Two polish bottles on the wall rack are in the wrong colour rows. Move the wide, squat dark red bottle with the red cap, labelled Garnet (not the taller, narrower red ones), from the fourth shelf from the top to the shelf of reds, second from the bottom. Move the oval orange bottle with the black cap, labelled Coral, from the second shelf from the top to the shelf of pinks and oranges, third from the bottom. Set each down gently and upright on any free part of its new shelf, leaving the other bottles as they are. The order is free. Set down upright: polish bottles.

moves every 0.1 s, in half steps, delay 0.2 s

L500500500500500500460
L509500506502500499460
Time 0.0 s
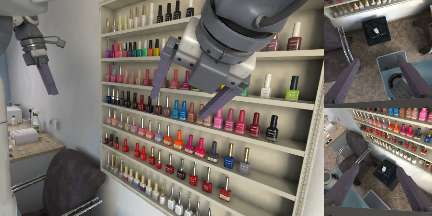C509 R506512327479560577593535498080e448487290 L403520408526596510563491423080e381488334

L521502515505500495460
L543504535511498490487
L567508555516496485500
L591510574521496480500
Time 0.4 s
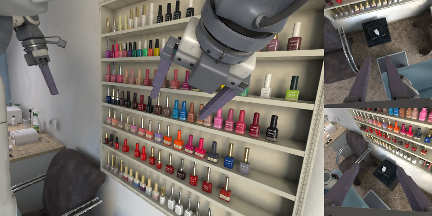C509 R506512327479560577593535498080e448487290 L406521410528595512563492423028e381488335

L609510586527496476500
L620508593529496474500
L625508596529494472500
L627506595529494472500
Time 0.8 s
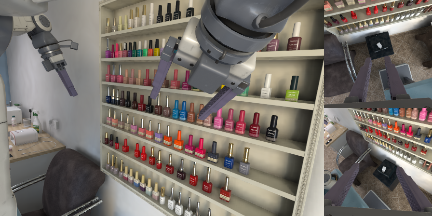C509 R506512327479560577593535498080e448487290 L421522422537590524564494423028e380488339

L629506595530494470500
L629506595532494471500
L628506593532494471500
L623506587531494473500
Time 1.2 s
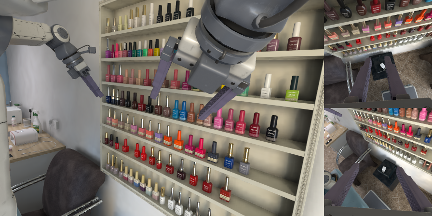C509 R506512327479560577593535498080e448487290 L443524439550577541566497425028e381487346

L614504581529494474500
L593504566524494479500
L570502550518496484500
L544500531
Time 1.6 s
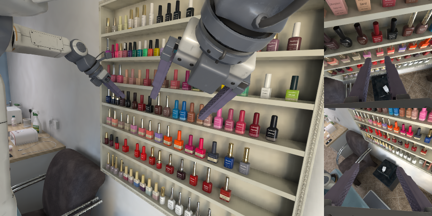C509 R506512327479560577593535498080e448487290 L459525450557564551568499426028e386487355

L525500516
L511500507503500497500
hold
hold
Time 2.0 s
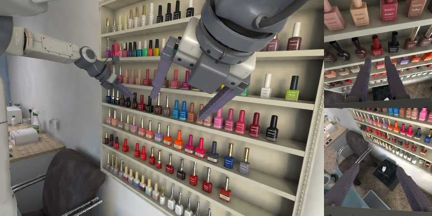C509 R506512327479560577593535498080e448487290 L465525454559559555568500427028e388487358

hold
L500500502
L506502510
L516506520
L529512534
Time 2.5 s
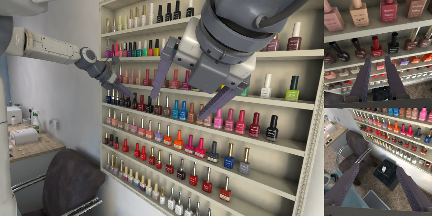C509 R506512327479560577593535498080e448487290 L465525455559559555568500427028e388487358

L539516542
L544514546
L544512546
L542510539
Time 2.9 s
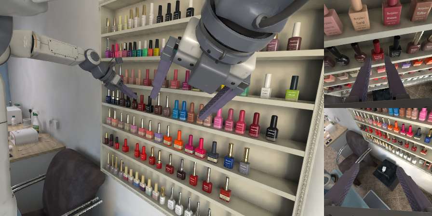C509 R506512327479560577593535498080e448487290 L469526460559559555568500427028e392489364

L537508534
L530506528
L523506522
L515504514
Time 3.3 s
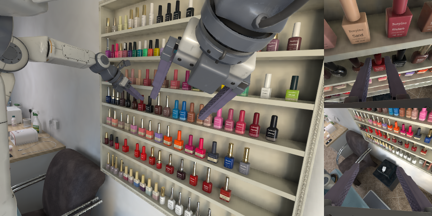C509 R506512327479560577593535498080e448487290 L476528466559559555568500427028e397491371

L508502508
hold
hold
hold
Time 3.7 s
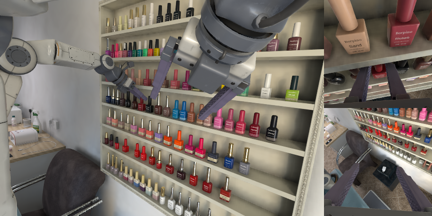C509 R506512327479560577593535498080e448487290 L478529468559559555568500427028e399492373

hold
L500500500500500500472
hold
hold
hold
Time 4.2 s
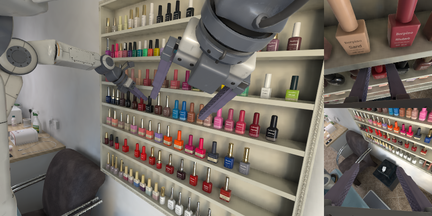C509 R506512327479560577593535498080e448487290 L478529468559559555568500427015e399492373

L500494500
L500488500
L500484500
hold
hold
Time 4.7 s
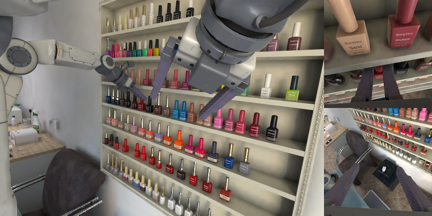C509 R506512327479560577593535498080e448487290 L478527468559559555568500427015e399492373

hold
hold
L492498492
L485498484
L478498474
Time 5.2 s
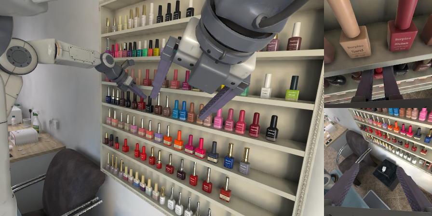C509 R506512327479560577593535498080e448487290 L478527468559559555568500427015e399492373

L473498469
L464500460
L455508456
L442534457500502498500
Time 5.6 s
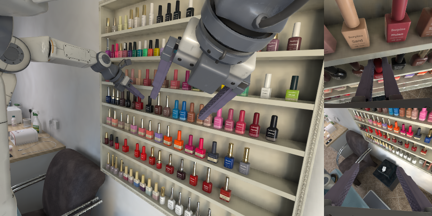C509 R506512327479560577593535498080e448487290 L474527464559559555568500427015e395490368

L432566467
L434594484499502498500
L442610502
L453618515
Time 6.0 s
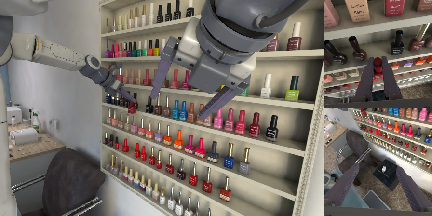C509 R506512327479560577593535498080e448487290 L465534458561558555567499426015e389488361

L461618524500498500500
L467616525500496502500
L471612526
L473610524499496504500
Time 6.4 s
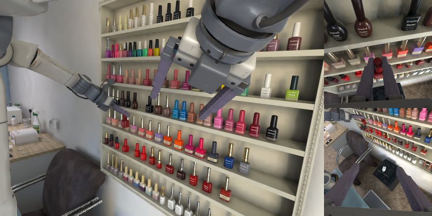C509 R506512327479560577593535498080e448487290 L458553461561558554568498426015e390489365

L475610525
L478610523
L480610522500496502500
L481604520
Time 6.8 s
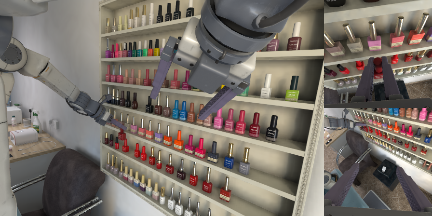C509 R506512327479560577593535498080e448487290 L454572465559559555569498428015e393491374

L483594519502496500500
L488574516
L491554510504498501500
L494530507
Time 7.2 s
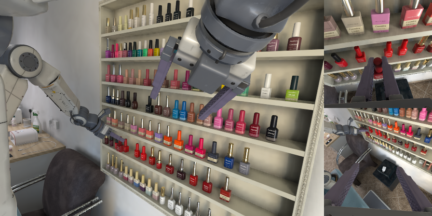C509 R506512327479560577593535498080e448487290 L452586468558559556570499429015e396496384

hold
hold
hold
hold
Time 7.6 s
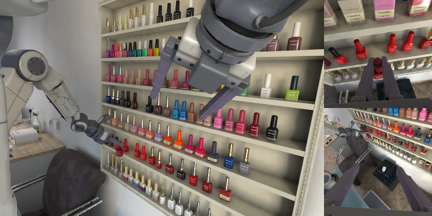C509 R506512327479560577593535498080e448487290 L451590469557559557570500429015e397497387

L508502508
L518504519
L531506534
L541506545
L544504550
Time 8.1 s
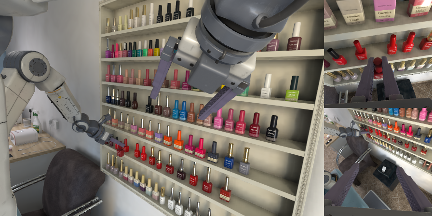C509 R506512327479560577593535498080e448487290 L454590472557559557570500429015e398498389

L544504550
L541504545
L532506539
L522508526
